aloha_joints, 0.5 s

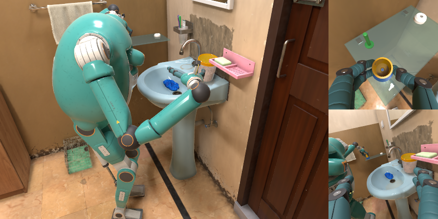R joints 31 29 6 110 115 -86 48, 387 -103 1023, -13 99 -7, 97 11 -21, 126, tips 0 -75 146, 12 74 147, -12 74 147. L joints -48 29 83 129 61 -87 125, 11 684 987, 19 55 -82, 94 -33 0, 31, tips 0 23 144, 12 -24 146, -12 -25 146. Torso joints 457. Base. Camera 312 -1078 1434, -3 85 -53, 100 1 -4
[-0.841, 0.509, 1.447, 2.254, 1.061, -1.522, 2.190, 0.24, 0.000, 0.023, 0.144, 0.012, -0.024, 0.146, -0.012, -0.025, 0.146, 0.544, 0.510, 0.101, 1.916, 2.008, -1.502, 0.835, 1.00, 0.000, -0.075, 0.146, 0.012, 0.074, 0.147, -0.012, 0.074, 0.147, 0.457, 0.000, 0.000, 0.000]

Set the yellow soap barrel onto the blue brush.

[-0.818, 0.481, 1.395, 2.246, 1.017, -1.494, 2.174, 0.12, 0.000, -0.010, 0.127, 0.012, 0.005, 0.134, -0.012, 0.004, 0.134, 0.547, 0.509, 0.098, 1.920, 2.004, -1.498, 0.840, 1.00, 0.000, -0.075, 0.146, 0.012, 0.074, 0.147, -0.012, 0.074, 0.147, 0.456, 0.000, 0.000, 0.000]
